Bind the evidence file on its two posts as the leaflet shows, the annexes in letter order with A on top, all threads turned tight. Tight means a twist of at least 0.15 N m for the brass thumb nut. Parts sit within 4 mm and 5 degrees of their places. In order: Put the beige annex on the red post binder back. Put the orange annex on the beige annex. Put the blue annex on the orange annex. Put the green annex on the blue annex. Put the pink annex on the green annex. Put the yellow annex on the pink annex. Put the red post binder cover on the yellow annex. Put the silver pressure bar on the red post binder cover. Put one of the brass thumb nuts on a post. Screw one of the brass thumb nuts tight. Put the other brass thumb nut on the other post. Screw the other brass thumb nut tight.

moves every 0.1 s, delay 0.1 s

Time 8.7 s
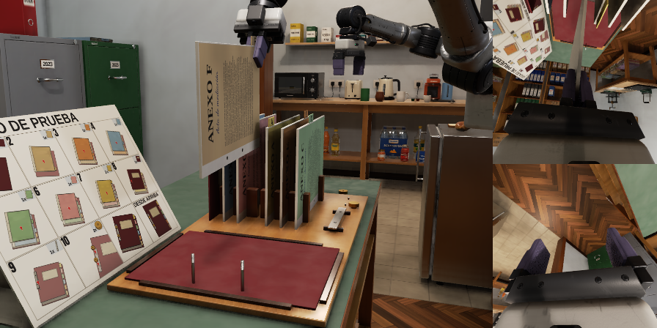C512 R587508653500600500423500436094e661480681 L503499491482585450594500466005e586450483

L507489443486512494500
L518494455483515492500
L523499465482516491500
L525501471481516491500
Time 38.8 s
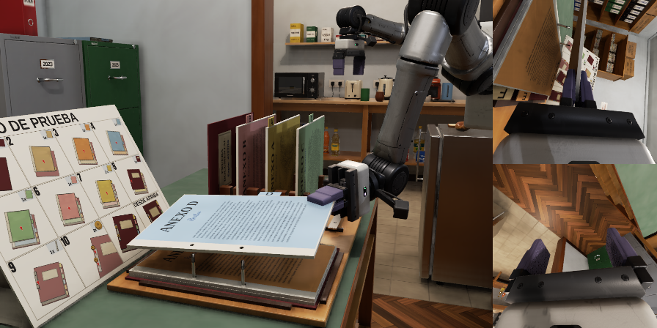C512 R587508653500600500423500436094e661480681 L529560446421515441489401489005e587474468

L500503500499500502500
L500501500
L500503500
L500507500
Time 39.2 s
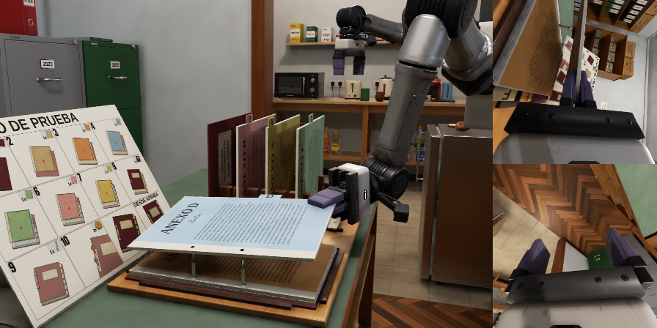C512 R587508653500600500423500436094e661480681 L529562446421514441489401490005e586476468

L499511500
L499513500
L499513500
L500512500
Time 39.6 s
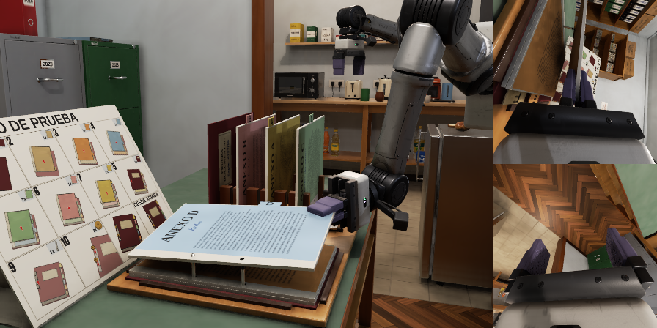C512 R587508653500600500423500436094e661480681 L529566446421514441490401490005e583480468

L500507500
hold
hold
L499499500501500500511
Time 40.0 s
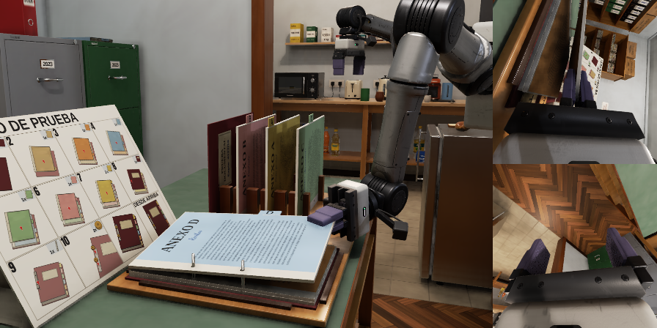C512 R587508653500600500423500436094e661480681 L529570446421514441489401490005e581483469

hold
hold
hold
hold
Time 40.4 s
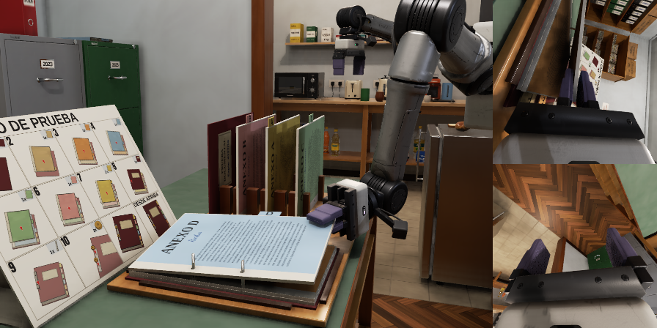C512 R587508653500600500423500436094e661480681 L529569446421515441489401489015e581482469

hold
L500500500499500500540
L502500501500500500540
L504500503500500500535
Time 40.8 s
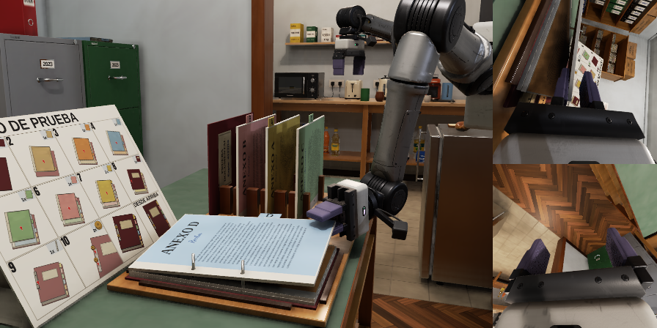C512 R587508653500600500423500436094e661480681 L529569446421515441489401490025e581482469

L506500505
L508500506
L511500508
L514500511
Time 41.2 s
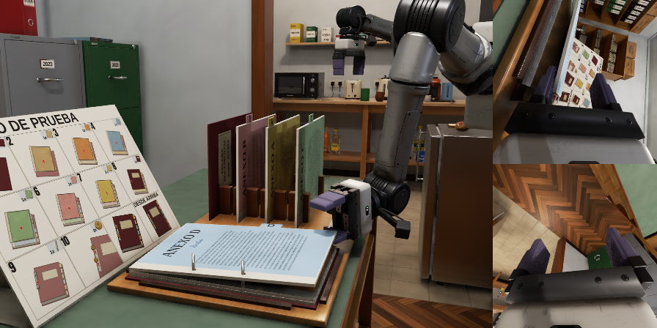C512 R587508653500600500423500436094e661480681 L531569447421515441490401490060e581482469

L522500518
L529495523501499501500
L529477521506495503500
L523457514511490505500
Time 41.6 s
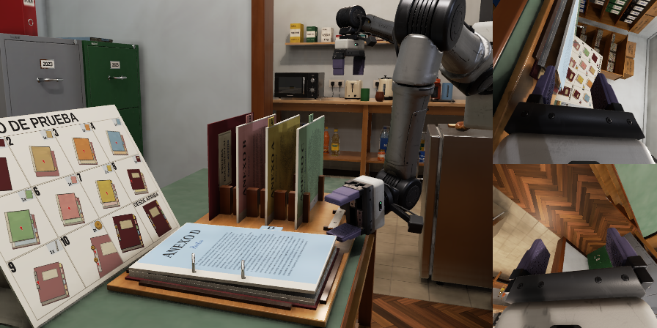C512 R586508653500600500423500436094e661480681 L540569454421515441490401489060e582481469

L514444508513487507500
L509441506514486508460
L507445509515486508460
L505451513515486509460
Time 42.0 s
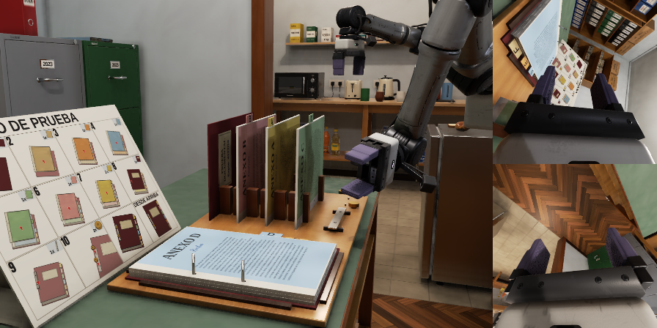C512 R586508653500600500423500436094e661480681 L548548459431520431502404471060e599464465

L503457519515486509500
L502462523515486508468
L501467527515486508500
L500470529515486508500
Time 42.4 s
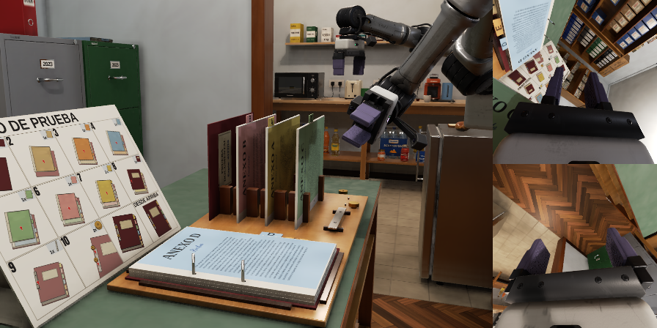C512 R587508653500600500423500436094e661480681 L550529467443529423521414453032e615455464

L499472531515486508500
L500473532515486508500
L500476534515485508500
L500480536515485508500e476513500
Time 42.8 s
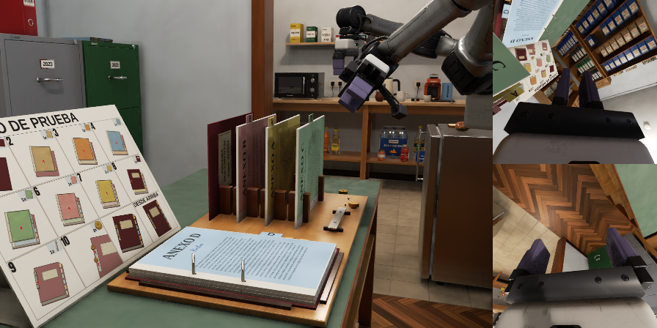C512 R587508653500600500423500436094e661480681 L550517480455541420541430441018e616457462

L499484539515486508500e470504507
L500487541514486508500e467493515
L500491544515485508500e466484523
L499495546515485508500e468478529
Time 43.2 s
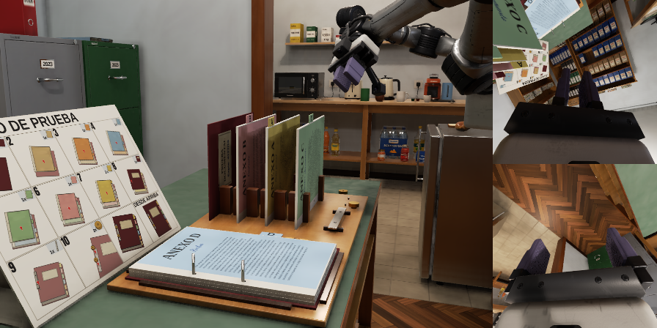C512 R587508653500600500423500436094e661480681 L551509496466554423560449438018e606459465

L499499548515485508500e470475533
L500502550515485508500e473473537
L500504552516485508500e477469542
L499506553516485508500e478476541
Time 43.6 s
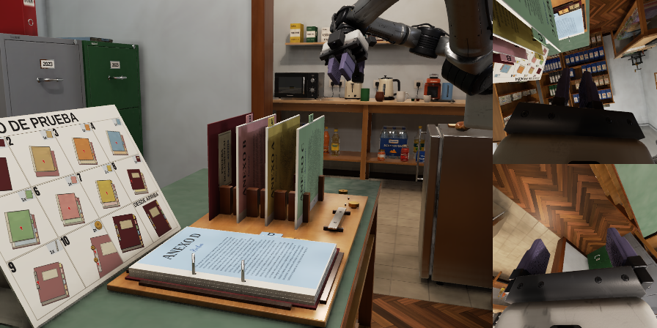C512 R587508653500600500423500436094e661480681 L551508516475567430578470445018e593449478

L499513554515486508500e470491536
L499522554515487507500
L497532550513488506500
L496539543510490505500
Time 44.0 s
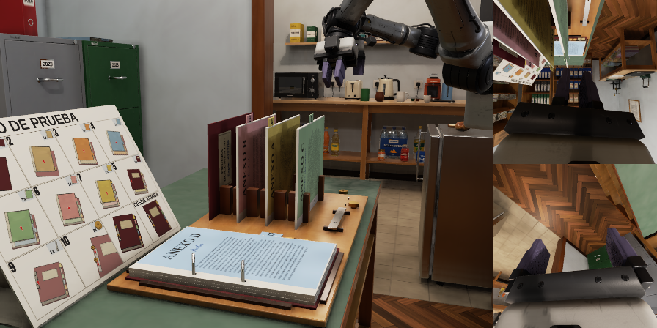C512 R587508653500600500423500436094e661480681 L551512539480579441590491457018e581443494

L497537532507494504500
L498529521505496502500
L498517510
L498507503
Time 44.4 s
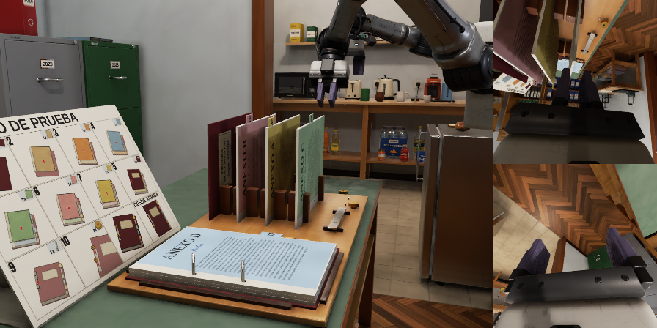C512 R587508653500600500423500436094e661480681 L551526553482583448594499466018e569448507

hold
hold
L497514492
L494527484500500501500
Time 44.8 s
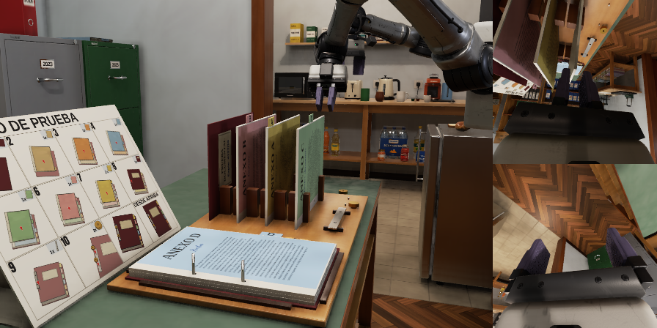C512 R587508653500600500423500436094e661480681 L550528554482584449594500467018e568448508

L494530481
L495525484500500500482
L496516490
L498508496
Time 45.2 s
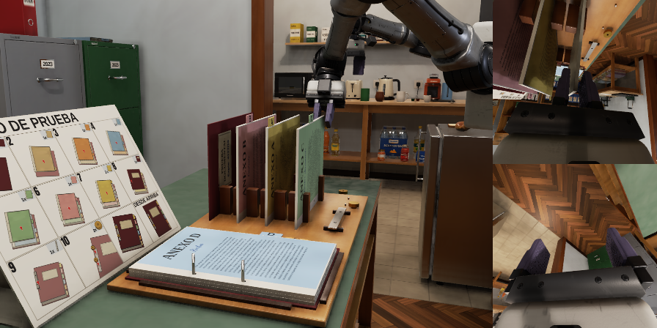C512 R587508653500600500423500436094e661480681 L548539548482584448594500467018e565455504

hold
hold
hold
hold
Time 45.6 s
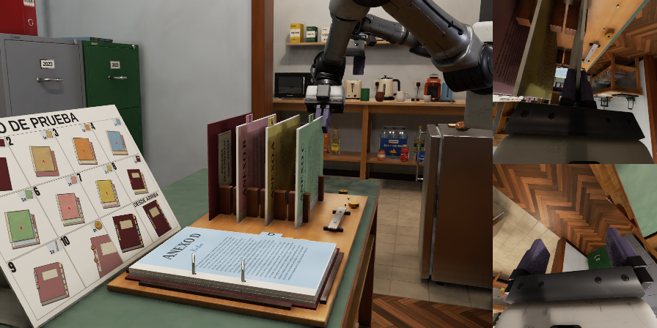C512 R587508653500600500423500436094e661480681 L547541546482584449594500467005e565456503

hold
L500483499
L498464495
L494450484
L490447472
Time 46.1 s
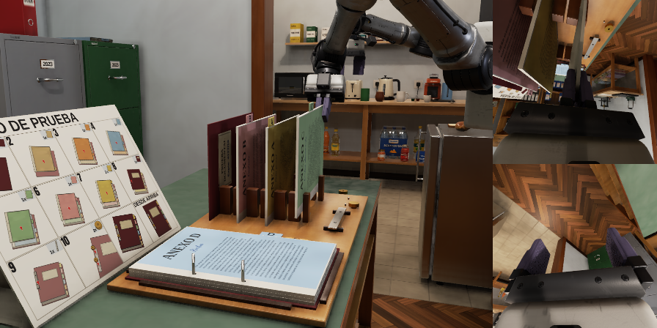C512 R587508653500600500423500436094e661480681 L547531545482585450594500467005e569452500

L485454457
L481465446
L480473439
L479475438
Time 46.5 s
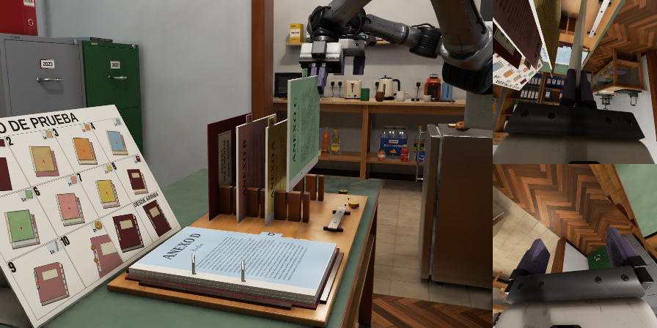C512 R587508653500600500423500436094e661480681 L540514526482585450594500467005e586446486

L478477437e532507473
L478477437e526512475
L478478438
L478477437
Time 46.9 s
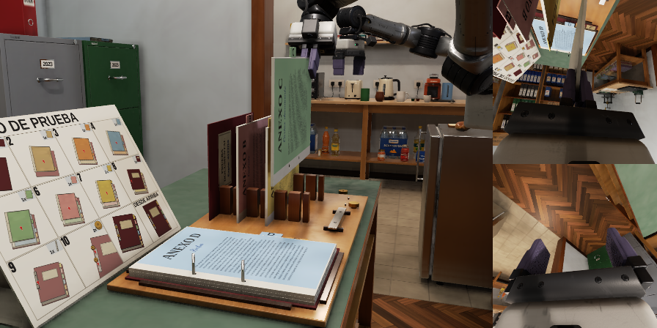C512 R587508653500600500423500436094e661480681 L531505500482585450594500467005e601449474

L478477437497501501500
L480478437495502500500
L486482440490507497500e506512490
L493488447485511494500e507511490
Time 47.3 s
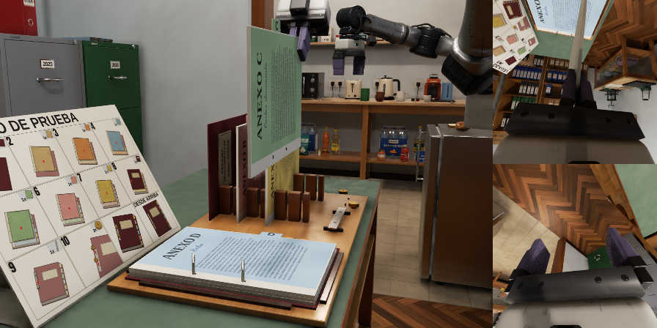C512 R587508653500600500423500436094e661480681 L523496473482583448593498464005e607451469

L501495460483514492500
L506499471482516492500e513499496
L507502477481517492500e514505493
L507502478481516492500e514510490
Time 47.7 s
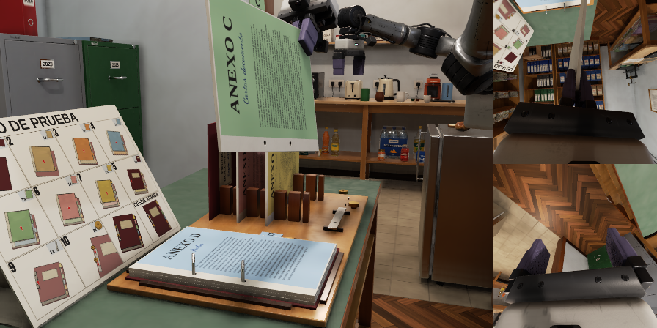C512 R587508653500600500423500436094e661480681 L524495457477572434582478447005e612454466

L507503479482515491500e514510490
L506506481482515491500e514504494
L506511483482516491500
L506515486482516492500
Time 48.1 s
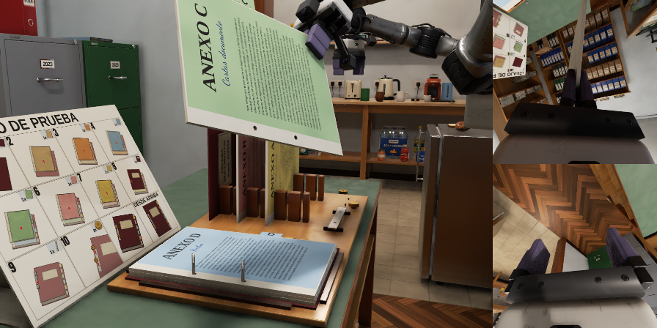C512 R587508653500600500423500436094e661480681 L526497448468556424564453439005e618457462

L505520489482516492500
L503524492483515492500
L502530496483515491500
L502534498482515491500
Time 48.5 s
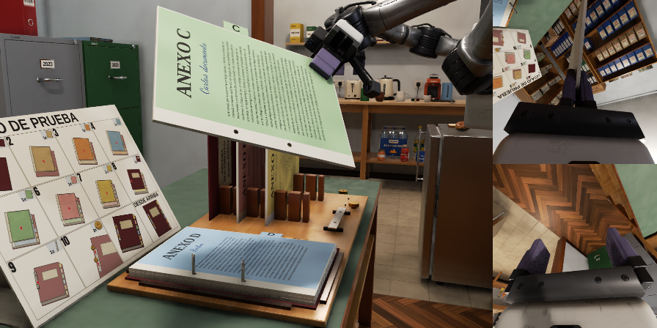C512 R587508653500600500423500436094e661480681 L528507444455541421542431441005e622456462

L501538500482516492500e487503501
L501540501483516492500e482504502
L501541501483515491500
L501540502483515491500
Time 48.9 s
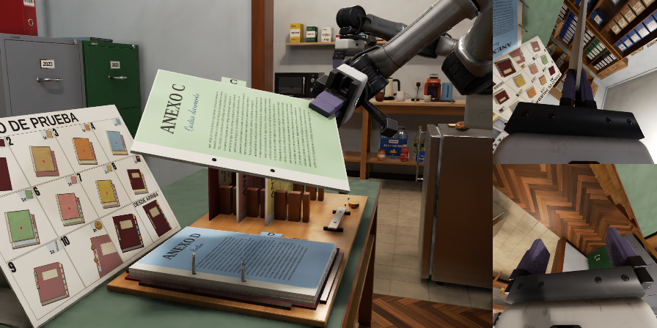C512 R587508653500600500423500436094e661480681 L529523444440527425519413454005e617458462

L501540502482515492500
L501541502483515492500
L500546502484515492500
L500549502485513493500
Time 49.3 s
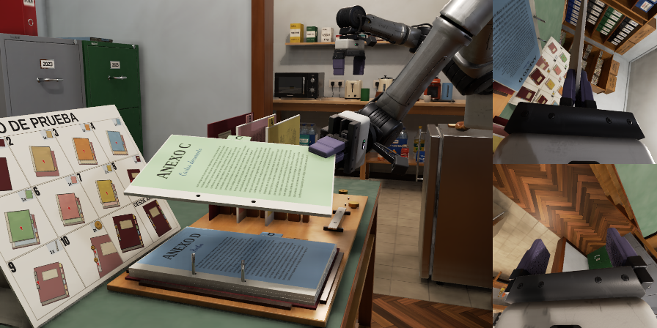C512 R587508653500600500423500436094e661480681 L529541445426518435498403475005e608464462

L500544501490508496500
L500534501495503499500
L500522500498501500500
L500512500
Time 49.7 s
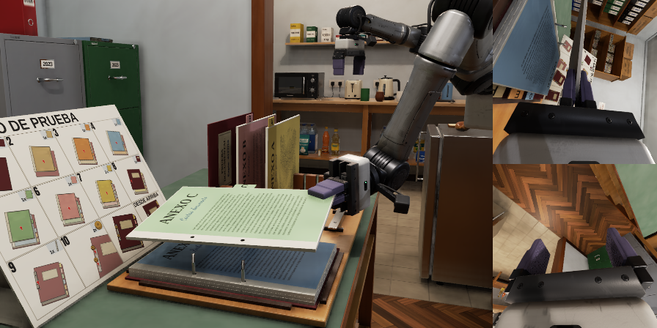C512 R587508653500600500423500436094e661480681 L529559446421515441490401488005e596475462

L500504499
hold
hold
L500502500499501502500
L501504500499501503500
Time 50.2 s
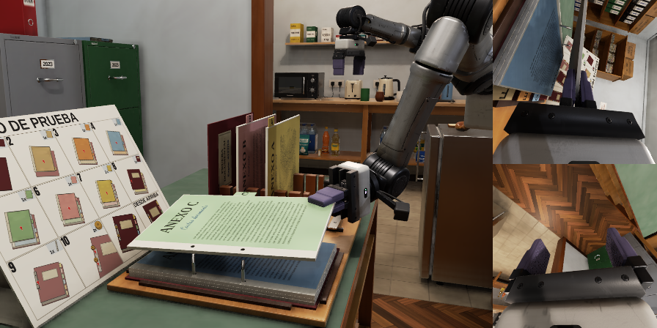C512 R587508653500600500423500436094e661480681 L529561445421515441490401489005e594477462

L501504500
hold
L500503499
L499506499
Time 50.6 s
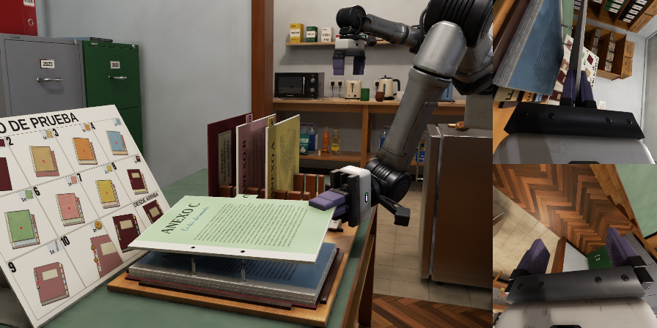C512 R587508653500600500423500436094e661480681 L530562446420514442491401489005e593479462

L499510500
L500511500
L500511500
L500510500
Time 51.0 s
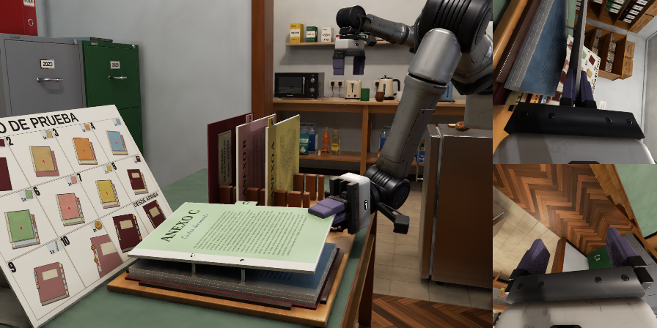C512 R587508653500600500423500436094e661480681 L530566445420514442491401489005e590482463

L499506500
hold
hold
hold
